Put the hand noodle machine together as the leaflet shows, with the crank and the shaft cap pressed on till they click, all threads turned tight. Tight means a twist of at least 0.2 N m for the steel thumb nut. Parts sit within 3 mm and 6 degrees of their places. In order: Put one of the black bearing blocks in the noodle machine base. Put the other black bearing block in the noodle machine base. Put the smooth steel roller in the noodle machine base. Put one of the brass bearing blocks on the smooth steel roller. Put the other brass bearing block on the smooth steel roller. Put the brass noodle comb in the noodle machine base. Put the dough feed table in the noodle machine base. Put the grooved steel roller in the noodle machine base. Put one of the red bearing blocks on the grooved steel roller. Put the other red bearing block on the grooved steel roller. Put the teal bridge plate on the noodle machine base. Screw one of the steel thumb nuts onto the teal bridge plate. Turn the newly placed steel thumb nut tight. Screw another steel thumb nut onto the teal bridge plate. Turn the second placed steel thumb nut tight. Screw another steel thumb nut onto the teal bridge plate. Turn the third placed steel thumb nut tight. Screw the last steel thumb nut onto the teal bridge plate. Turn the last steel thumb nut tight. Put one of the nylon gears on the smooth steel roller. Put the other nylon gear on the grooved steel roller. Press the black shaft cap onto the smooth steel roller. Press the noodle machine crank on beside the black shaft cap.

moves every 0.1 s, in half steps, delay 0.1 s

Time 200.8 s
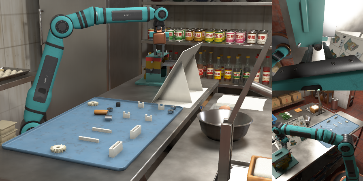C515 R535586769500600500600500503033

R496496498501352498500
R496496498498352499500
R496496498498352499500
R498498499500352500500
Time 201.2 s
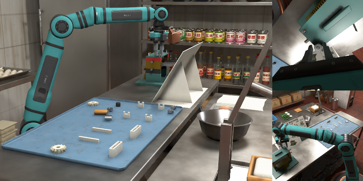C515 R535586769500600500565500576033

R498498499500352500500
R498498499501354498500
R496496498501354498500
R496496498500352500500
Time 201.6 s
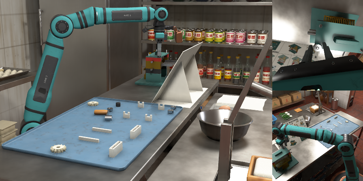C515 R535586769500600500487500599033

R496496498500352500500
R498498499500352500500
R498496499502352501500
R496496498500352500500
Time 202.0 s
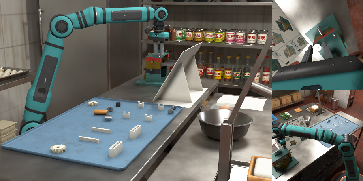C515 R535586769501600500418501557033

R496496498500352500500
R496498498500352500500
R498498499500352500500
R498498499499352502500
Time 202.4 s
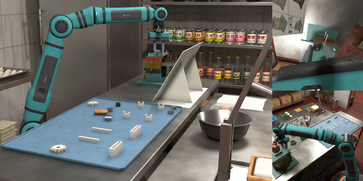C515 R535586769501600500403501477033

R497496501499352502500
R497496501500352500500
R497496501500352500500
R496498498500360500500
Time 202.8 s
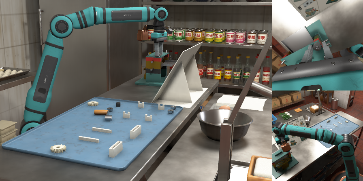C515 R535586769500600500452500412033

R496498498498400499500
R498498499498444499500
hold
R498496499500494500466
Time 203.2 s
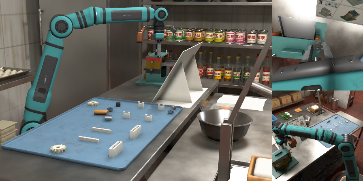C515 R535586769500600500504500400033

hold
hold
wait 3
R496496498500546500500
R496496498500592500500
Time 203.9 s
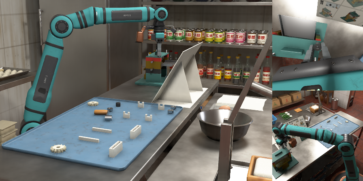C515 R535586769500600500505500400025

R496496498500628500500
R496496498500642500500
R496496498500648500500
R496496498500648500500
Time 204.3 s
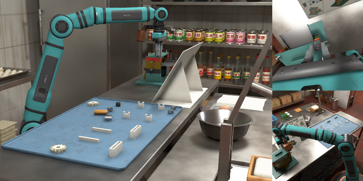C515 R535586770500600500449500414025

R496496498500648500500
R495496497500648500500
R495496497501650498500
R495496497501650498500
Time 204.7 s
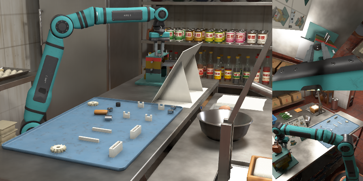C515 R535586770500600500402500480025

R495496497501650498500
R493496496500648500500
R493496496500648500500
R493496496500648500500
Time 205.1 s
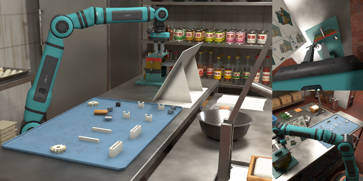C515 R535586770500600500420500560025

R493496496500648500500
R494496499500650500500
R496496498500650500500
R496496498500648500500
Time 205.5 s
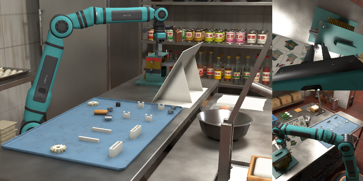C515 R535587769500600500491500600024

R496496498500648500500
R496494498500648500500
R495494497500648500500
R495494497500648500500
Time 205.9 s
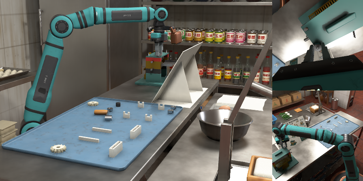C515 R535587770501600500568500574024

R495494497502648501500
R495494497502650501500
R495494497502650501500
R495494497499650502500
